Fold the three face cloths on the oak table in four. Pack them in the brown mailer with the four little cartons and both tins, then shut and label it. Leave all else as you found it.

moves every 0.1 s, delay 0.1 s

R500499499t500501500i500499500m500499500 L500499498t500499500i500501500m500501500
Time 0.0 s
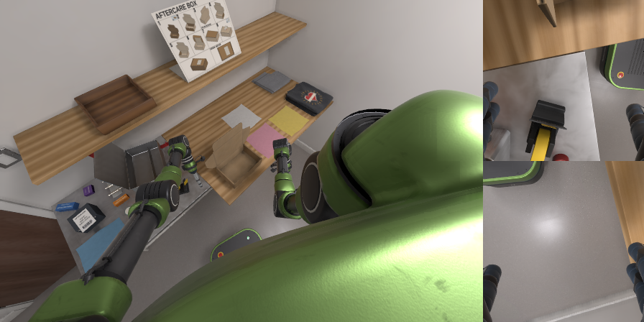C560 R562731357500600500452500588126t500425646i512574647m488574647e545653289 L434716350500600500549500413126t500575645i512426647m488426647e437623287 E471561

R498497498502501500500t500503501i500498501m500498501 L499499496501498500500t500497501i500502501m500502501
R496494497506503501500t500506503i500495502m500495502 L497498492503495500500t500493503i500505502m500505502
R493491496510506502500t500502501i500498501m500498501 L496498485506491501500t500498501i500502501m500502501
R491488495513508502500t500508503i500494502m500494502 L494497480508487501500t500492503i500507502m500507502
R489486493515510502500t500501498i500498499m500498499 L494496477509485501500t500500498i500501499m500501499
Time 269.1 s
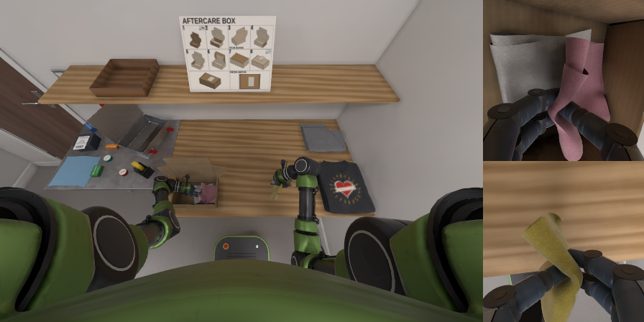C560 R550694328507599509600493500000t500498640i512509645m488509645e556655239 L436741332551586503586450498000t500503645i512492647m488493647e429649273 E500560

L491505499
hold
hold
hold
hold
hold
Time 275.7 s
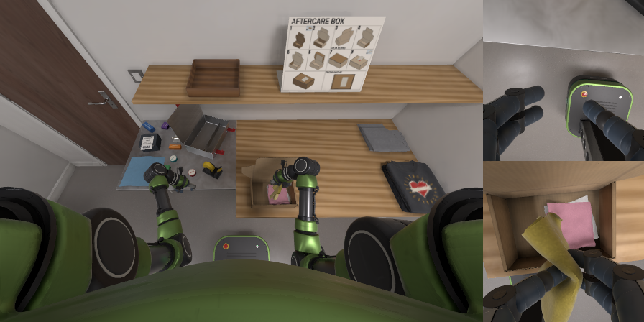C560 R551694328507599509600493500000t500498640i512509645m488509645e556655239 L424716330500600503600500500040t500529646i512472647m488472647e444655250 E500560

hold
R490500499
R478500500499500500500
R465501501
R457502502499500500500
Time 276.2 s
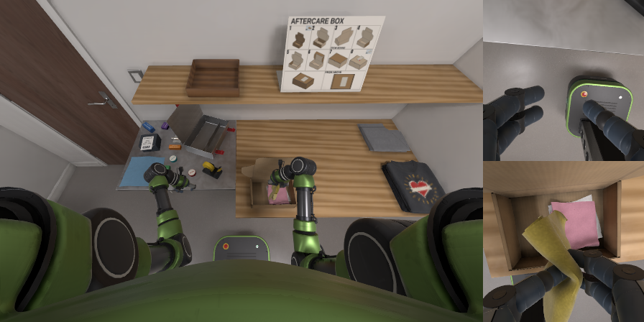C560 R546694328507599508600493500000t500498640i512509645m488509645e556655239 L424716330500600503600500500040t500529646i512472647m488472647e444655251 E500560

R453503502499500500500
R452504502
R452505502499500501500
R452506502498500501500
R450507503
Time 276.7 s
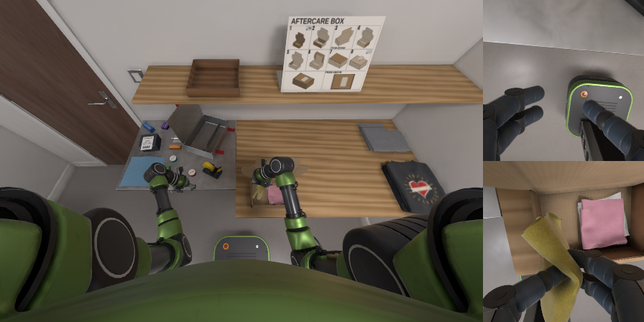C560 R523696330508600506600492500000t500498640i512509645m488509645e557655244 L424716330500600503600500500040t500529646i512472647m488472647e444655250 E500560

R448508502499500501500
R448511502499500501500
R451514502
R461519503499500501500
R472525503
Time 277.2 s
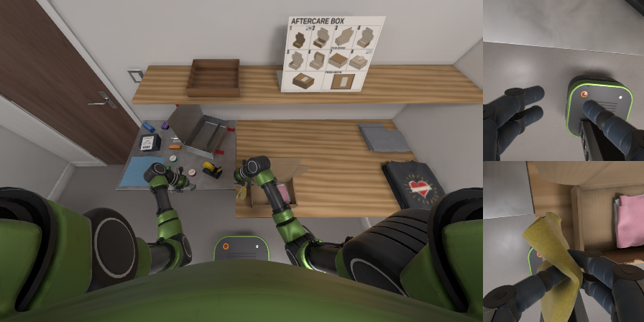C560 R503701331508600504600492500000t500498640i512509645m488509645e554655251 L424716330500600503600500500040t500529646i512472647m488472647e444655250 E500560

R484528502
R494528501
R507528500500500503500
R519527499500500505500
R530523499501500508500
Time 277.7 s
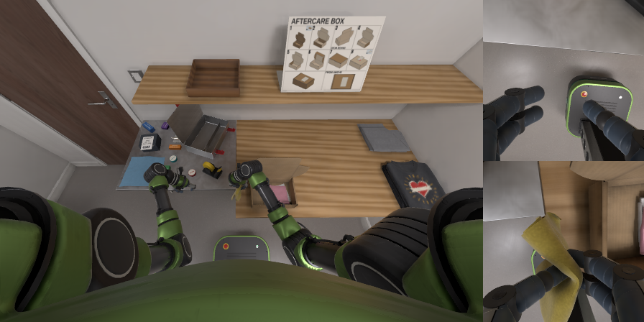C560 R500714332505600503600495500000t500498640i512509645m488509645e553655253 L424716330500600503600500500040t500529646i512472647m488472647e444655250 E500560

R535517499501500512500
R539514499501500515500
R540514499500500516500
R539515499500499517500
R537516500500499517500
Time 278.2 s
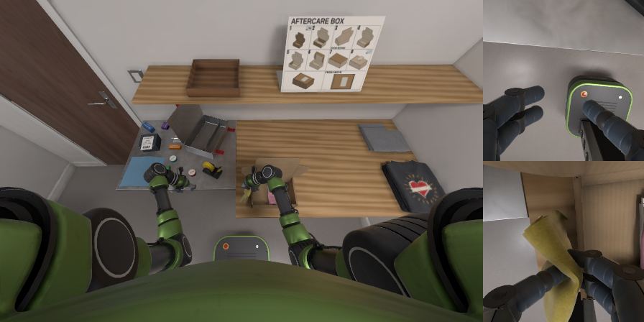C560 R514721332486599503599514500000t500498640i512509645m488509645e556655247 L424716330500600503600500500040t500529646i512472647m488472647e444655250 E500560

R536518499500499517500
R535520499500500516500
R533522499500500515500
R531522500501500514500
R528522500500499512500
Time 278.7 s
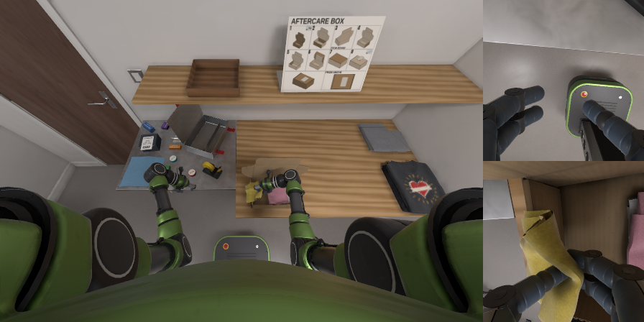C560 R530730332460591503591540501000t500498640i512509645m488509645e557655251 L424716330500600503600500500040t500529646i512472647m488472647e444655250 E500560

R526521499500499510500
R523520499500500507500
R520518499500500504500
R518515499
R516512499
